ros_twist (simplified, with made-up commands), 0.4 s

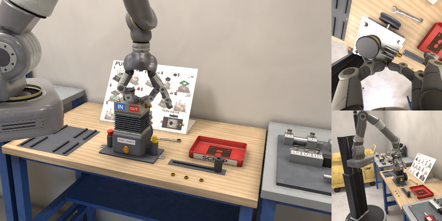R 456 160 999, -1 0 -100, 94 -34 -1, 7, tips 0 -17 158, 30 104 172, 0 13 161, -30 102 173. Base. Camera 46 -879 1354, 42 85 -33, 90 -43 4

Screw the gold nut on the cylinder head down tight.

twist: {linear: {x: -0.001, y: -0.002, z: 0.000}, angular: {x: -0.02, y: 0.00, z: -0.35}}
gripper: {position: 0.000}
thumb: {thumb_x: 0.000, thumb_y: 0.000, thumb_z: 0.000}
index: {index_x: 0.000, index_y: -0.006, index_z: 0.003}
middle: {middle_x: 0.000, middle_y: 0.000, middle_z: 0.000}
ring: {ring_x: 0.000, ring_y: -0.011, ring_z: 0.006}
cmd_vel: {linear: {x: 0.000, y: 0.000}, angular: {z: 0.000}}
